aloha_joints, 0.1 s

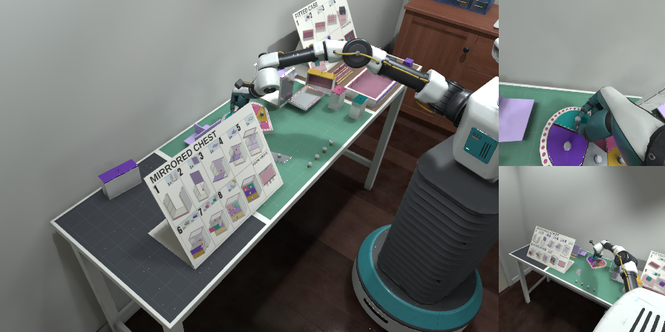R joints -42 127 43 -65 44 -94, 552 -710 42, 32 -4 -95, -13 -99 0, 2, tips 15 34 124, 16 59 125, 7 45 64, -10 42 57, -21 41 52. Torso joints 195. Base. Camera 1270 328 997, -44 -57 -70, -81 59 3
[-0.739, 2.215, 0.757, -1.130, 0.763, -1.646, 0.02, 0.015, 0.034, 0.124, 0.016, 0.059, 0.125, 0.007, 0.045, 0.064, -0.010, 0.042, 0.057, -0.021, 0.041, 0.052, 0.195, 0.000, 0.000, 0.000]

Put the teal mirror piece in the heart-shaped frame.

[-0.757, 2.216, 0.754, -1.122, 0.750, -1.640, 0.00, 0.016, 0.042, 0.122, 0.017, 0.052, 0.123, 0.007, 0.045, 0.063, -0.010, 0.042, 0.057, -0.021, 0.041, 0.052, 0.195, 0.000, 0.000, 0.000]
